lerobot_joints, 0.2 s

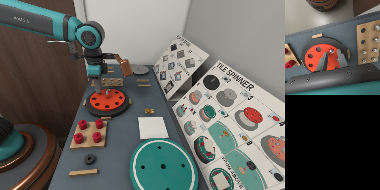R joints 23 0 102 0 78 -2, 609 -233 78, 0 0 -100, 35 94 0, 30. Base. Camera 526 -763 422, 41 69 -59, 88 -46 7
{"j1.pos": 23.0, "j2.pos": 0.2, "j3.pos": 101.9, "j4.pos": 0.0, "j5.pos": 77.9, "j6.pos": -2.5, "grip.pos": 27, "forward.pos": 0.0, "left.pos": 0.0, "turn_left.pos": 0.0}

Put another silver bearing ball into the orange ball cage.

{"j1.pos": 19.7, "j2.pos": 1.3, "j3.pos": 99.2, "j4.pos": 0.0, "j5.pos": 79.5, "j6.pos": 0.9, "grip.pos": 27, "forward.pos": 0.0, "left.pos": 0.2, "turn_left.pos": 0.0}
